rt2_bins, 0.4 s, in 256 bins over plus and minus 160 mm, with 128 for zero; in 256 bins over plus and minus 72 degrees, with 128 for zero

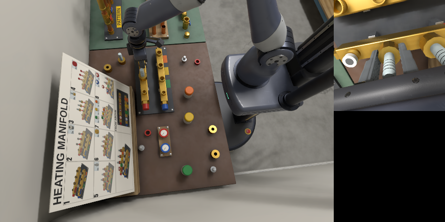R 543 -97 107, -1 0 -100, -8 100 0, 34. Base. Camera 507 369 801, -6 -31 -95, -99 12 3

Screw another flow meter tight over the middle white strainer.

0 128 128 128 128 128 127 148 128 128 128
